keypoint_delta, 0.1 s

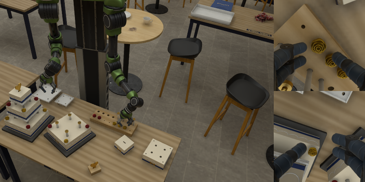R -559 1341 1470, 0 100 0, 100 0 5, 38, tips 0 -28 146, 12 27 146, -12 27 147. L 23 1485 1306, -3 100 6, -93 0 -36, 38, tips 0 28 145, 12 -27 147, -12 -27 147. Base. Camera 2293, 5 66 75, 100 -7 0

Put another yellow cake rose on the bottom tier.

R500500500495500500504500500t500500500i500500500m500501500 L500504500t500500500i500500500m500500500 B500500500
